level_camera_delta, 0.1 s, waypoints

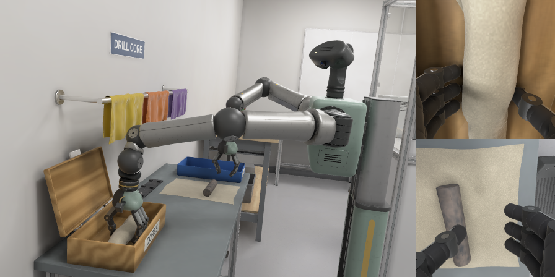R 114 438 1650, 0 100 0, 98 0 -21, 44, tips 0 -32 145, 23 30 147, 0 30 147, -23 30 146. L -223 507 1073, -3 100 0, -99 -3 15, 58, tips 0 39 144, 23 -36 147, 0 -37 146, -23 -38 146. Base. Camera 534, 1 17 98, 100 -7 0

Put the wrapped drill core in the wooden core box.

R500500500500500500501t500500500i500500500m500500500r500500500 L499488500500500500497t500500500i500501500m500502500r500500500 B499501500
